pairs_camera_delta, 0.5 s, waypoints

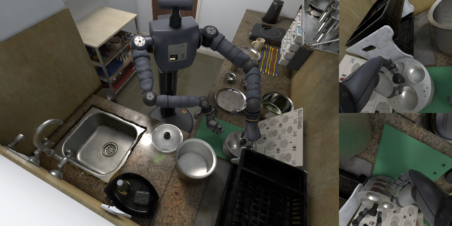R 318 114 1047, 75 63 -20, -17 46 87, 18, tips 15 30 124, 21 64 126, 4 63 125, -13 64 122, -28 66 109. L 426 161 966, -1 58 81, -11 -81 58, 43, tips 15 -18 124, 23 -76 125, 6 -75 125, -10 -41 63, -22 -40 55. Base. Camera 1028, 1 -59 -81

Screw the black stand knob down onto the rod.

R: position x=+0 y=+0 z=+0 thumb thumb_x=+0 thumb_y=+0 thumb_z=+1 index index_x=+0 index_y=+0 index_z=+0 middle middle_x=+0 middle_y=+0 middle_z=+0 ring ring_x=+0 ring_y=+0 ring_z=+0 little little_x=+0 little_y=+0 little_z=+0 | L: position x=+0 y=+1 z=+0 rotation rx=+0.7 ry=-31.0 rz=-43.5 grip=+1 thumb thumb_x=+0 thumb_y=+0 thumb_z=+0 index index_x=+0 index_y=+0 index_z=+0 middle middle_x=+0 middle_y=+0 middle_z=+0 ring ring_x=+0 ring_y=+0 ring_z=+3 little little_x=+1 little_y=+2 little_z=+2 | base forward=+0 left=+0 turn_left=+0.0
